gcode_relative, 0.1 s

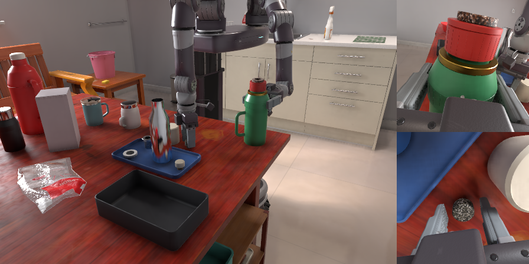R 190 -477 768, 0 1 -100, -90 44 1, 51. L 359 -282 907, 3 -100 0, -100 -3 0, 90. Base. Camera 894 -1172 1252, -62 66 -41, 74 67 -3

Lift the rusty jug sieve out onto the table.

T1 G91 G1 X1.8 Y1.9 Z13.4 A-0.2 B0.1 C0.5 S60.6
T2 G91 G1 X0.0 Y0.0 Z0.0 A0.0 B0.0 C0.0 S79.0
